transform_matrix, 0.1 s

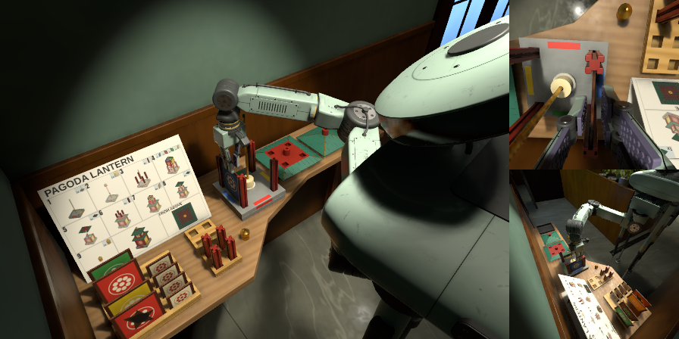R 725 -82 193, 1 0 -100, 8 100 1, 17. Base. Camera 56 422 889, 56 -50 -66, -69 -73 -4
matrix: -0.997 0.082 0.011 0.725 0.082 0.997 0.004 -0.082 -0.011 0.005 -1.000 0.193; gripper: 0.017
base: 0.000 0.000 0.000

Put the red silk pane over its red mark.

matrix: -0.998 -0.065 0.009 0.723 -0.065 0.998 0.002 -0.063 -0.009 0.001 -1.000 0.216
